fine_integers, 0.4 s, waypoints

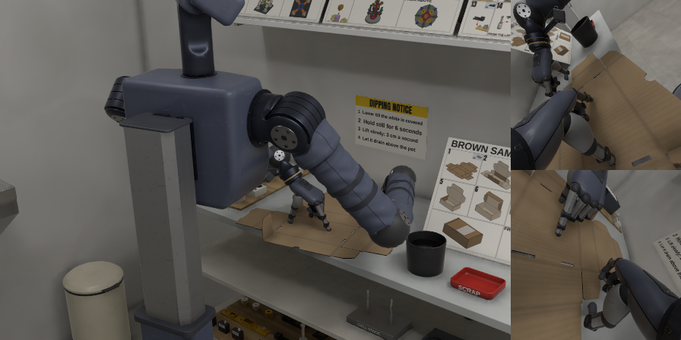R 563 -222 13, 19 -1 -98, 49 87 9, 30, tips 16 16 107, 16 79 107, 6 44 74, -10 41 66, -21 39 60. L 478 -44 11, 0 0 -100, -2 100 0, 75, tips 15 15 122, 15 -108 123, 6 -44 75, -10 -40 66, -22 -39 60. Base. Camera -1136 -872 878, 79 49 -36, 51 -86 -4
56260,-22176,1345,7578,28502,586,3043,1561,1572,10695,1582,7871,10737,624,4358,7445,-1006,4071,6620,-2148,3917,6009,47754,-4391,1144,-378,31381,1,7544,1540,1461,12204,1529,-10794,12282,622,-4373,7454,-1004,-3994,6600,-2156,-3872,5991,0,0,0

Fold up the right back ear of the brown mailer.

56980,-21881,538,6074,30447,1292,2998,1572,1565,10683,1560,7874,10729,624,4287,7449,-1009,4078,6619,-2110,3897,6045,47683,-4220,-159,-388,31450,24,5979,1539,611,12503,1500,-10823,12266,623,-4355,7473,-1011,-4040,6592,-2130,-3874,6004,0,0,2
